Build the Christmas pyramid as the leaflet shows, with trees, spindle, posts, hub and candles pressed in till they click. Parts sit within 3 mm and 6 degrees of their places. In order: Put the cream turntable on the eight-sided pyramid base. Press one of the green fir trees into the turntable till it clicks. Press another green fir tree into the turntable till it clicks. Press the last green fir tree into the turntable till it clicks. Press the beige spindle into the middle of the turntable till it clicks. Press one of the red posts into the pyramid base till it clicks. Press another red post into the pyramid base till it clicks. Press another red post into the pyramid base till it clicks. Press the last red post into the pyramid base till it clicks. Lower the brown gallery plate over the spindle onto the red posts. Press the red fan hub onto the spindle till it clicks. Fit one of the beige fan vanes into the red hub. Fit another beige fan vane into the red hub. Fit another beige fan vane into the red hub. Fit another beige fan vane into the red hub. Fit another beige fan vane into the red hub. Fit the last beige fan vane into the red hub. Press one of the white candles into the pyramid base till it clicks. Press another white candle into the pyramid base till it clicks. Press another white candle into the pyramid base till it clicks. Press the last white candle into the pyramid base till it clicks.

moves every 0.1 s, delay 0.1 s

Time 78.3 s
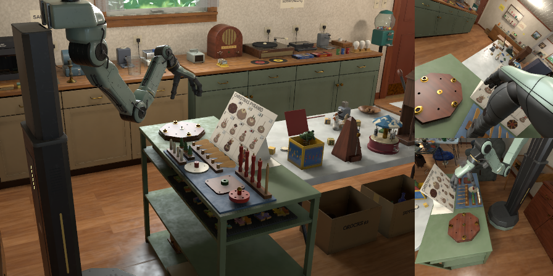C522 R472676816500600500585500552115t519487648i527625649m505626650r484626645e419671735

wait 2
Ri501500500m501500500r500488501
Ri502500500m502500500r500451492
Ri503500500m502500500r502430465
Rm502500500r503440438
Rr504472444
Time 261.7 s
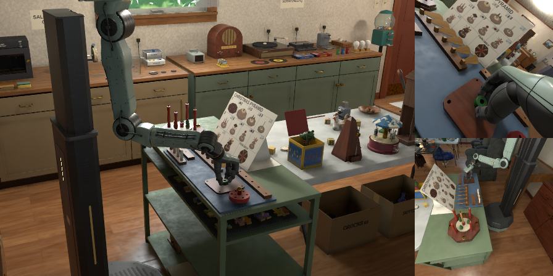C522 R523735697503600502569496572024t520531649i531576650m508574649r487549575e421673691

R500483500r500501497
R500485500r500501497
R500490501t501515496i498491497m499494497r500501497
Rt502517496i498490497m499493497r500501497
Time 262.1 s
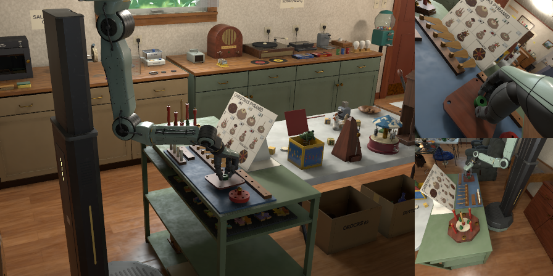C522 R523729697503600502569496572024t519531649i531576650m508574649r487549571e420673691

R500499500t502519495i498489497m500492497r500501497
Rr500501498
Rm500493498r500501499
R500498500
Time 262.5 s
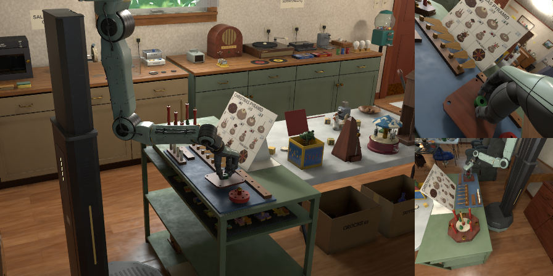C522 R523729697503600502569496572023t519532648i531575650m508573649r487551568e420673691

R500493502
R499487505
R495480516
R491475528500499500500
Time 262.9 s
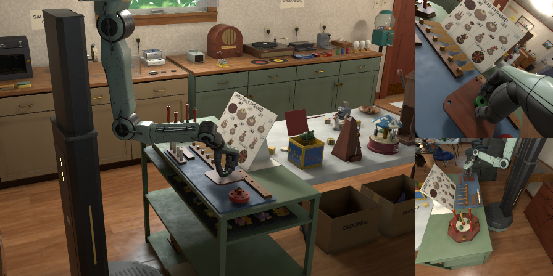C522 R523726698503600502569496572023t519532648i531575650m508573650r487551568e420673691

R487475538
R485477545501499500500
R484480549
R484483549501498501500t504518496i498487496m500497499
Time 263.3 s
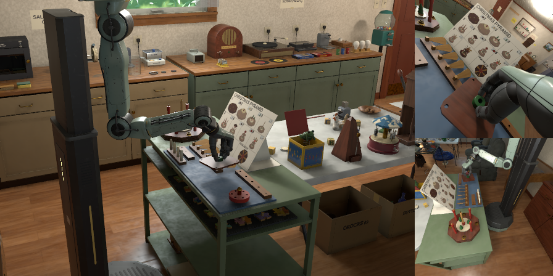C522 R516714716503600502568496573021t518533648i531576650m508570649r487551568e414673692

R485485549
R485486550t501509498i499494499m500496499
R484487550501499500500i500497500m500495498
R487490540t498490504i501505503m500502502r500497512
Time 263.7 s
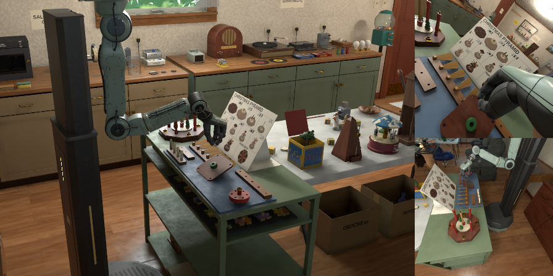C522 R509708738502600502567497574000t521550645i529564648m508566647r487551568e410673691

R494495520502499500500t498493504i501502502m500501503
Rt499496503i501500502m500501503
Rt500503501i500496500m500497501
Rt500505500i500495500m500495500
